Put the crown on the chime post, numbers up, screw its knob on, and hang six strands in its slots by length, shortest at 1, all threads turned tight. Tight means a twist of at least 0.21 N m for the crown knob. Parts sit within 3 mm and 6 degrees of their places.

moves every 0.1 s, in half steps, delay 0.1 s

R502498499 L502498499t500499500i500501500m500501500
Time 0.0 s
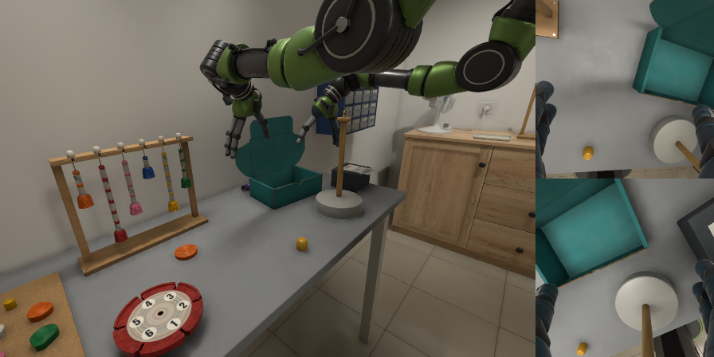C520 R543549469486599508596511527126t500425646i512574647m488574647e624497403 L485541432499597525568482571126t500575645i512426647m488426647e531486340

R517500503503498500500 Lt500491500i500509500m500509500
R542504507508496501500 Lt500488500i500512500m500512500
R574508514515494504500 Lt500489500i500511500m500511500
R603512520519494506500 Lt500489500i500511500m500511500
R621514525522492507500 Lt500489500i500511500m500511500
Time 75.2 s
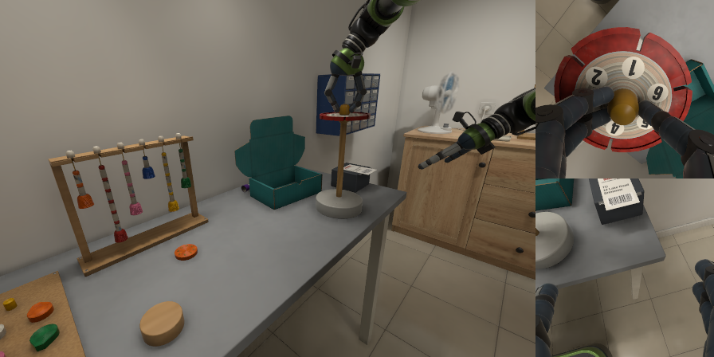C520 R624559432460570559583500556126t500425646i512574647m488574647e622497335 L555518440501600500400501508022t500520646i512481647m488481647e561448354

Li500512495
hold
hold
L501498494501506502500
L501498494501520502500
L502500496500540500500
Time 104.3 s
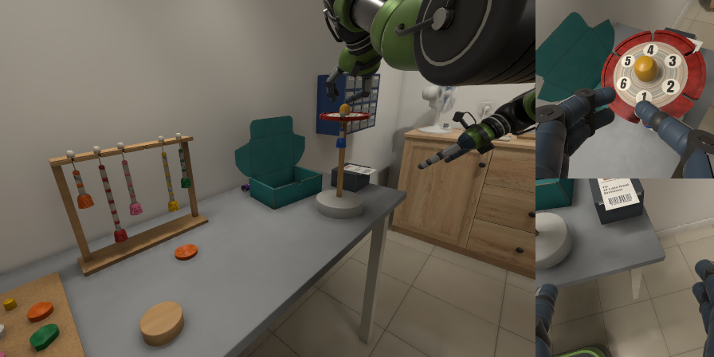C520 R624559432460570559583500556126t500425646i512574647m488574647e622497335 L547510425490570570590536477019t500519645i512483646m488483647e546491308

L368506456502476499500
L367510454502476499500
L367510454502476499500
L367510454500476497500
L367512454500476497500
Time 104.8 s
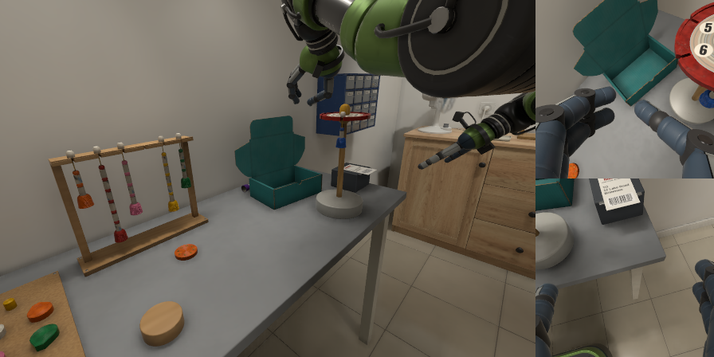C520 R624559432460570559583500556126t500425646i512574647m488574647e622497335 L520510417480570569593535492018t500518645i512483646m488483647e541493302

L367512454500476500500
L367512454500474500500
L368510456502474499500
L367508457502474499500
L367510457502476499500
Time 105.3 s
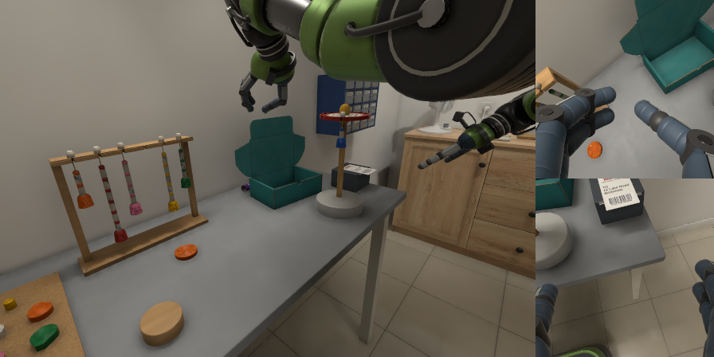C520 R624559432460570559583500556126t500425646i512574647m488574647e622497335 L490513408469570564594533509018t500518645i512483646m488483647e534493299

L366510455500476500500
L367510454502476499500
L368510456502476499500
L368510456502476499500
L368510456500474500500
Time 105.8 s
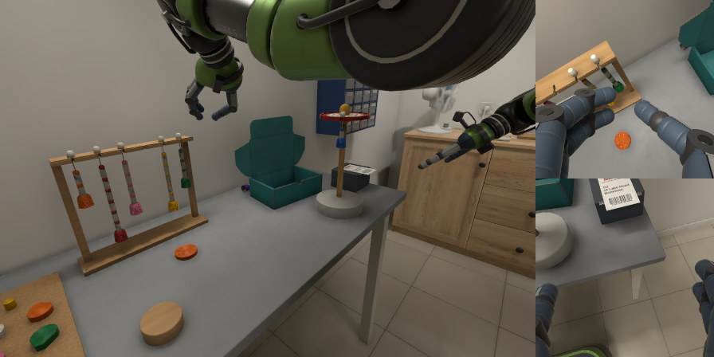C520 R624559432460570559583500556126t500425646i512574647m488574647e622497335 L461516399459570559591532526018t500518645i512483646m488483647e525491299

L367508457500474500500
L367508457502474499500
L368508456502476499500
L368510456500476497500
L368510456502476499500
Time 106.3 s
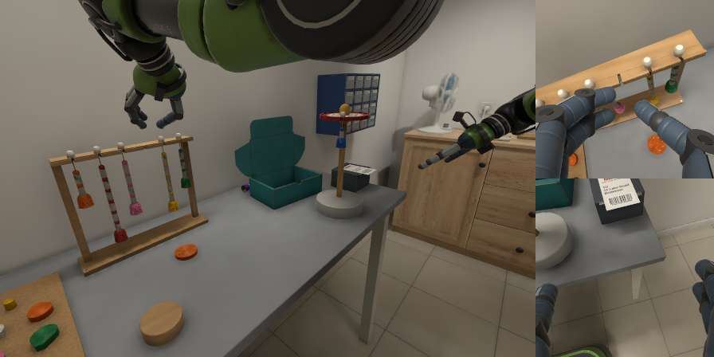C520 R624559432460570559583500556126t500425646i512574647m488574647e622497335 L432518390450570551585530542018t500518645i512483646m488483647e513485301

L368508456502476499500
L371510456500476500500
L376510460500476500500
L401520467500480500500
L438536478
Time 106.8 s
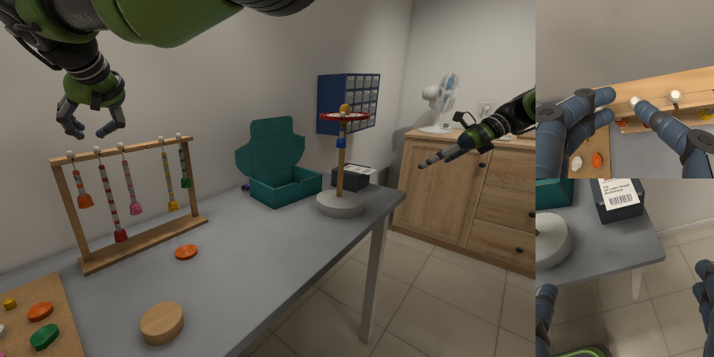C520 R624559432460570559583500556126t500425646i512574647m488574647e622497335 L403521382443570542577529557018t500518645i512483646m488483647e496474304

L474544487500494500500
L493540493
L500524497
hold
hold
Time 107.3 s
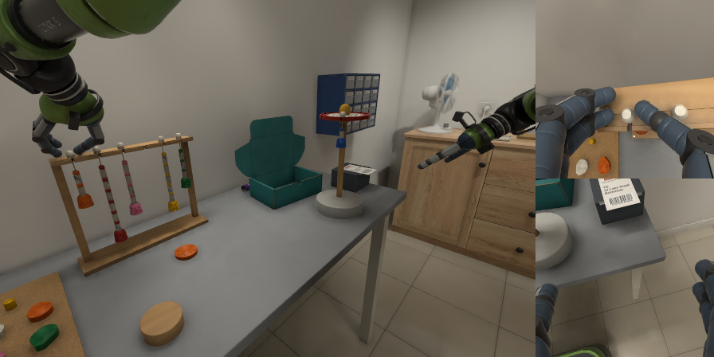C520 R624559432460570559583500556126t500425646i512574647m488574647e622497335 L395529379441570539574529561018t500518645i512483646m488483647e490468305

hold
Lt500501501
L503502498
hold
Lt500502501
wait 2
L504502499t500496500i500505500m500505500
L507502500t500495500
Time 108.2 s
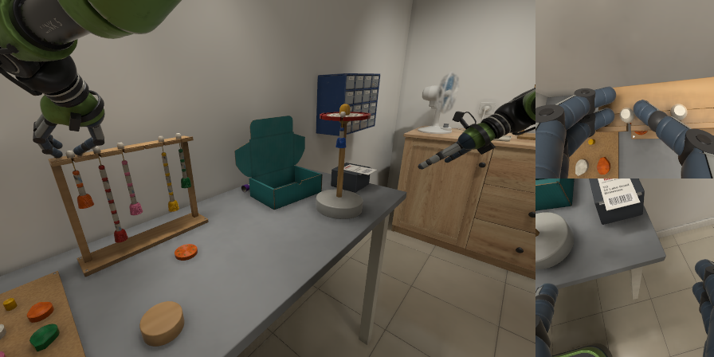C520 R624559432460570559583500556126t500425646i512574647m488574647e622497335 L395529379440570539574529561017t500517645i512483646m488483647e490467305

Lt500495500m500505500
Lt500495500i500505500m500505500
Lt500501500i500505500m500501500
Li500505500
Li500505500
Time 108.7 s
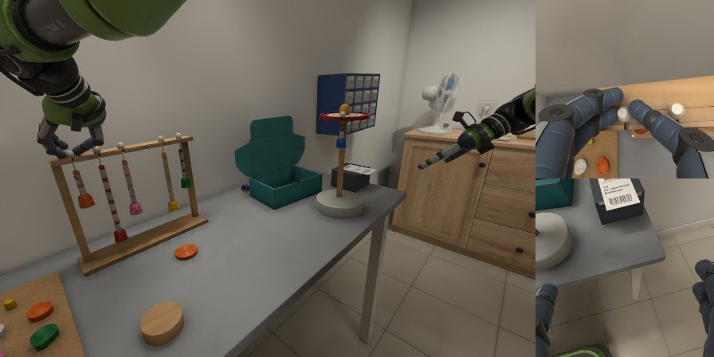C520 R624559432460570559583500556126t500425646i512574647m488574647e622497335 L395529379440570539574529561007t500513646i512491647m488487647e490468305

Lt500499500i500501500m500503499
L505490497t500496499i500501499m500505498
L509482491t500493498i500503498m500507498
L521480481t500494498i500502499m500506498
L537486466t500497499i500500499m500505499
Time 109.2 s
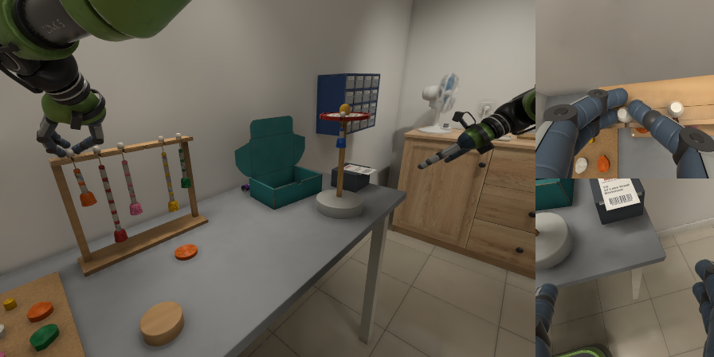C520 R624559432460570559583500556126t500425646i512574647m488574647e622497335 L396528378441571539574529561003t500511645i512495645m488487647e491469304

L566492461500504500500t500499499i500499500m500505498
L591494465500508500500
L615492490500514500500t500498499m500506498
L631492515500520503500t500496499
L639490534500524503500i500501500
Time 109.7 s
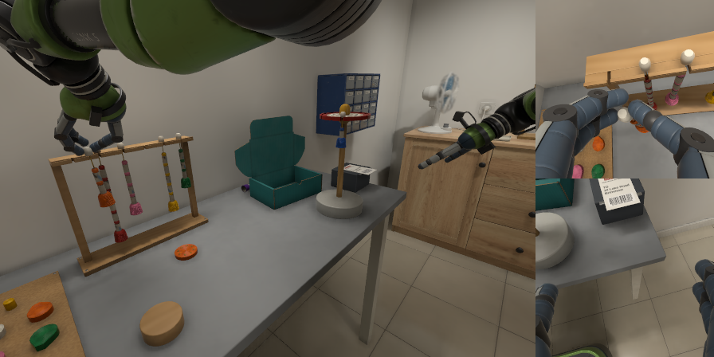C520 R624559432460570559583500556126t500425646i512574647m488574647e622497335 L413526373443571542577529557004t500512645i512495645m488488647e504482297

L644492540500526503500t500495499m500506498
L644492540498526501500t500495498i500502499m500507497
L644492540498526501500
L643490539498526501500t500495498m500508497
L643490539501526502500i500501500
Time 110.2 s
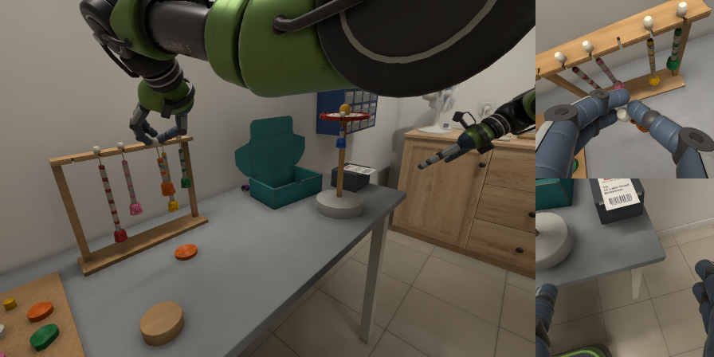C520 R624559432460570559583500556126t500425646i512574647m488574647e622497335 L443524381450570551585531542002t500511645i512496644m488487647e522492293

L643492539501526502500
L642492542501528502500
L642492542498528501500
L642490542498528501500
L641490540498526501500
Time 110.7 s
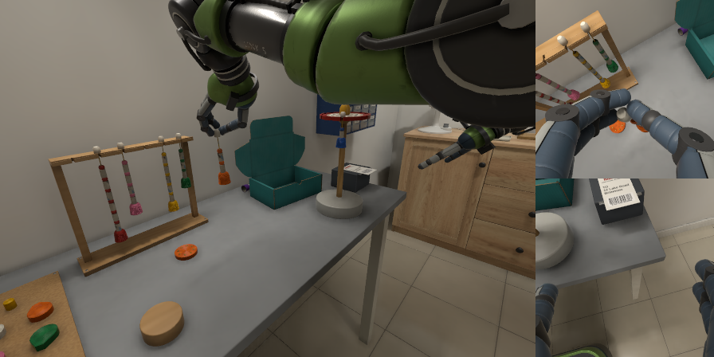C520 R624559432460570559583500556126t500425646i512574647m488574647e622497335 L474523390460570559591533524002t500511645i512497645m488487647e535496289

L641490540501526502500
L643492539500526500500i500499500
L643492539500526500500
L643492539498526501500
L641490540500526503500i500501500
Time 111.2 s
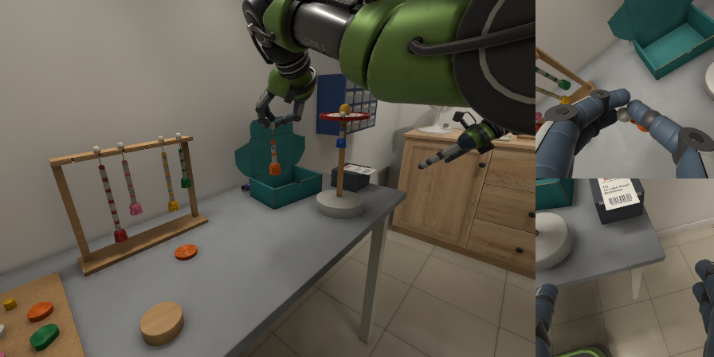C520 R624559432460570559583500556126t500425646i512574647m488574647e622497335 L505521399470570565594534506002t500511645i512496645m488487647e542497287

L641490540501528502500t500497499i500499501m500507498
L641490540500528500500
L641490540500528500500t500496499i500500501m500508497
L641490540498526501500t500495498i500501499
L643492539498526501500
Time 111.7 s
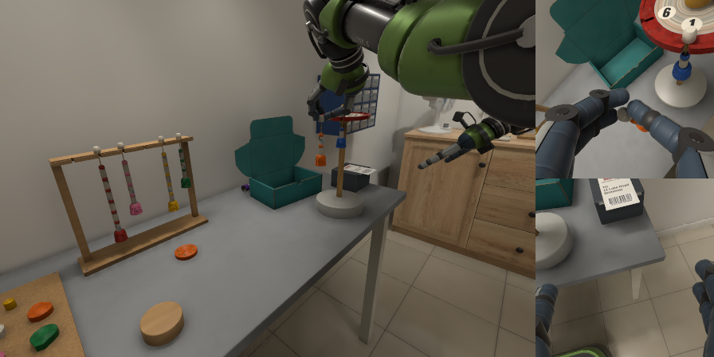C520 R624559432460570559583500556126t500425646i512574647m488574647e622497335 L535519408483570569593535488003t500511645i512496646m488487647e546497290

L641490540500526500500t500496498
L637492541500526500500t500497499i500499501
L627492540500524500500t500496499
L600494537500520500500i500500501m500508497
L571494531500516500500t500494498i500501499
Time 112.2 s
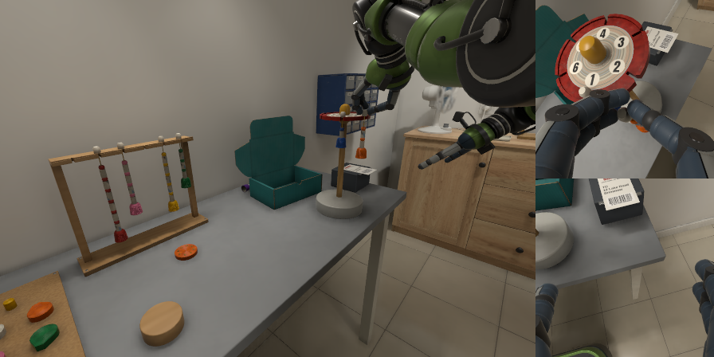C520 R624559432460570559583500556126t500425646i512574647m488574647e622497335 L565518417494570571589536471003t500511645i512496645m488487647e551495298

L538496519
Lt500497499i500499500m500507498
Lt500498499i500498501m500506498
L500498497
hold
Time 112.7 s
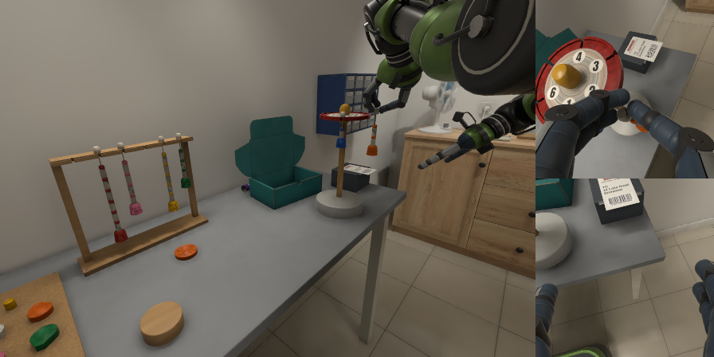C520 R624559432460570559583500556126t500425646i512574647m488574647e622497335 L572517421498570571587536466003t500511645i512496645m488487647e553493304

hold
hold
L490498510
L481496521
L475496527
L477498526
